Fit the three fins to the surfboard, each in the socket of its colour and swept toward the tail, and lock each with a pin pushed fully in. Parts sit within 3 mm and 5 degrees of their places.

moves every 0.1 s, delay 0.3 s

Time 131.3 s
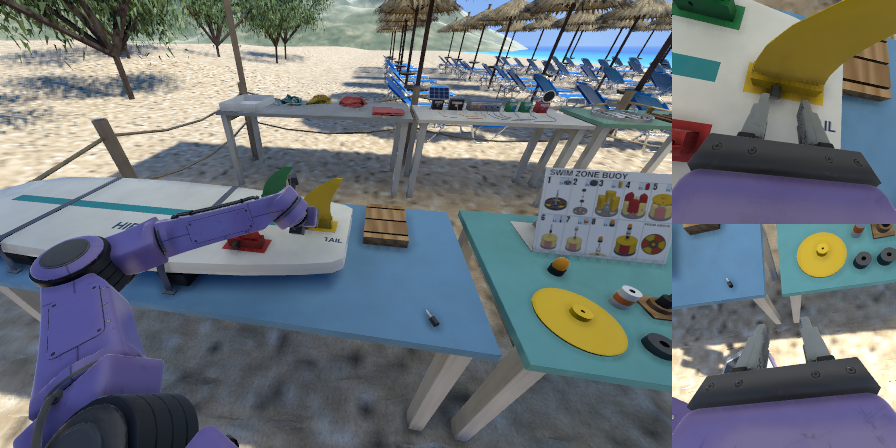C536 R616576267506577564600500490045e618583164 L484606396510570571599500487040e404572321 E530536

L559503460498494500500
L560505462498494500500
L560507463498494500500e566485520
L559509461498495500500
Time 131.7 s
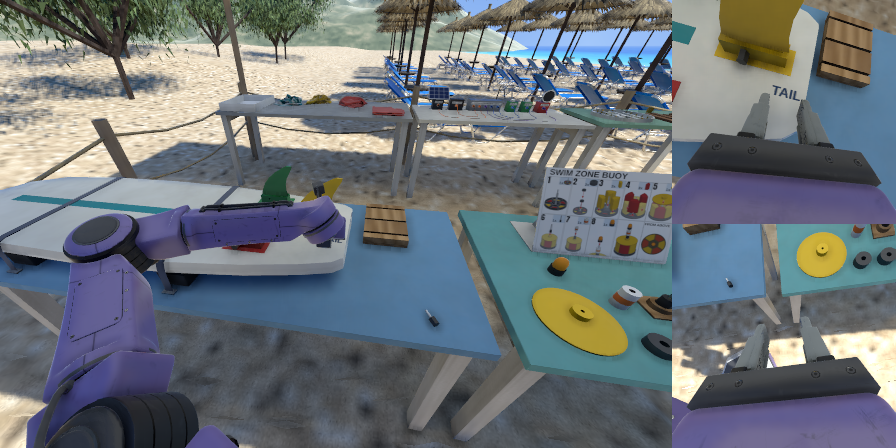C536 R616576267506577564600500490045e618583164 L502606380505571570600499494040e419564330 E530536

L557512460498495500500
L556515458498495500500
L555517458498494500500
L554519457498494500500
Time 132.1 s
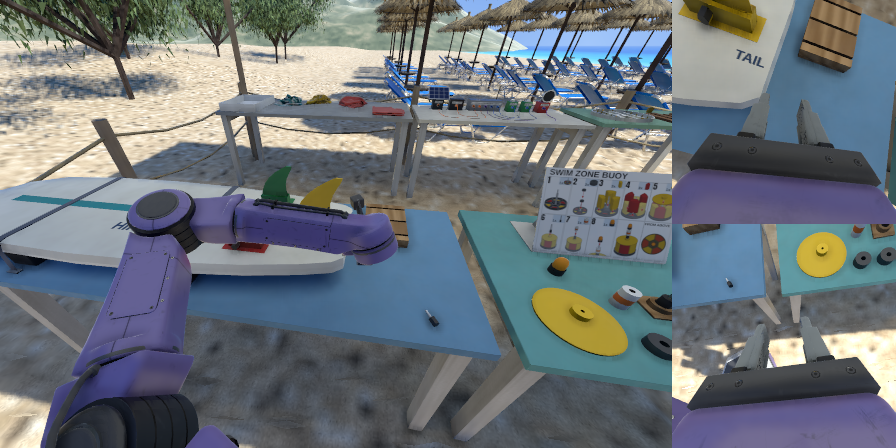C536 R616576267506577564600500490045e617583164 L519608369500573569600499501040e436560335 E530536

L554519457498494499500
L554519456498495499500
L553518457498495499500
L551520460498495500500
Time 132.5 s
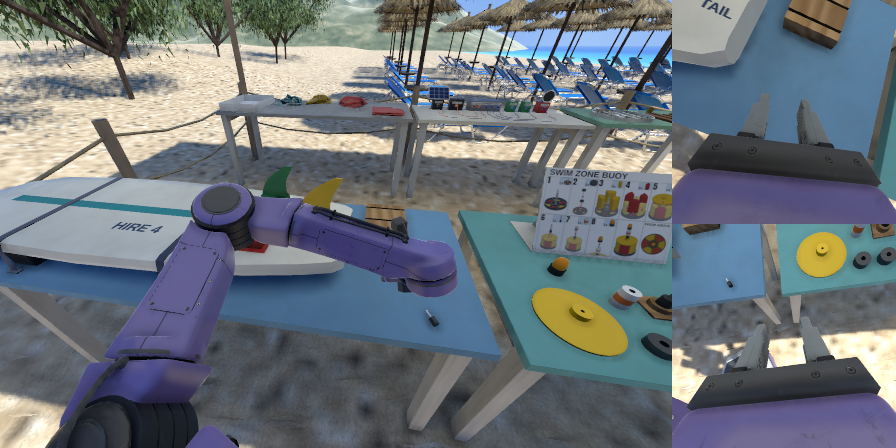C536 R616576267506577564600500490045e617583164 L538613355495574567600500508040e460558335 E530536

L545522466499496500500
L533526477499497500500
L520529489
L509528500
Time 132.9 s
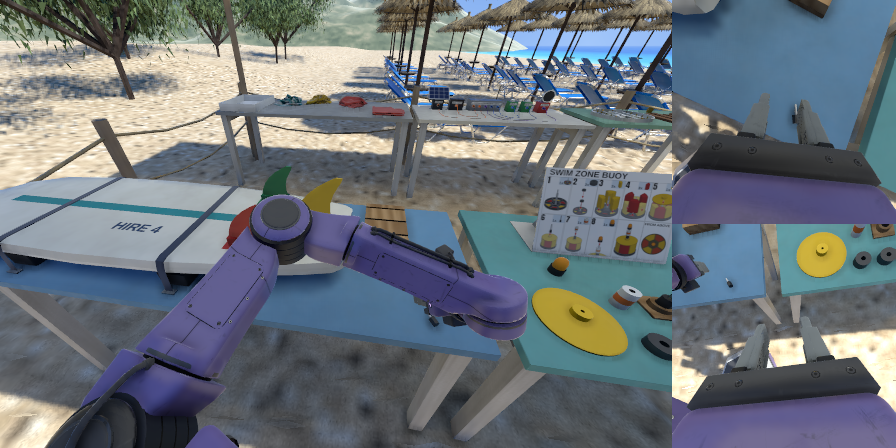C536 R616576267506577564600500490045e617583164 L558621339490576565599500515040e488563326 E530536

L502525504500500499500
L499517504
L499510503
hold
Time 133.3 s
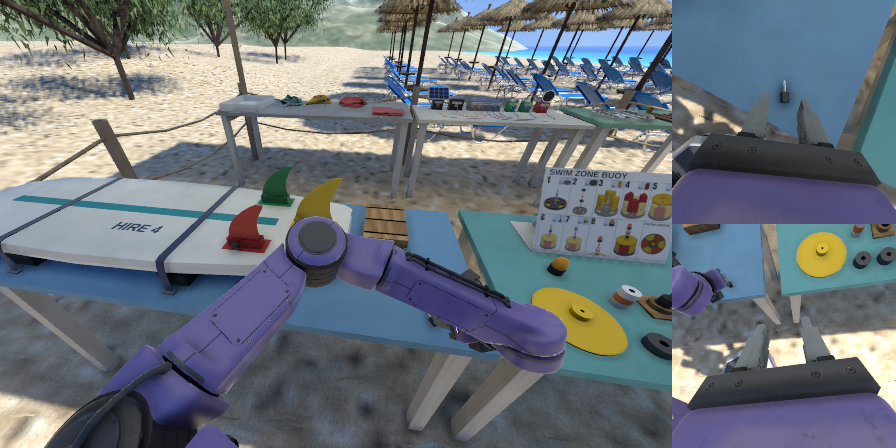C536 R616576267506577564600500490045e617583164 L566630335489576564599500517040e494569324 E530536

hold
hold
hold
L500504503500498500500
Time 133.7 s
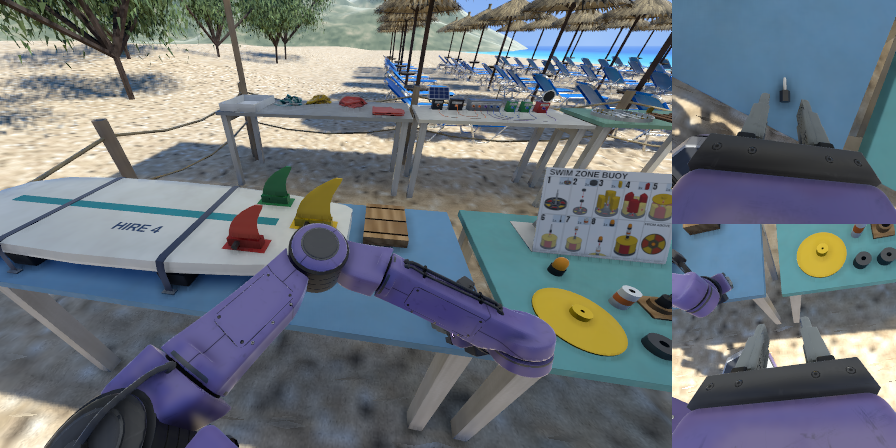C536 R616576267506577564600500490045e617583164 L565634336489576564598500517040e494571324 E530536

L500509506499495500500
L500518510499492500500
L500523513499490500500
L500524513499492500500
L500520511500494500500
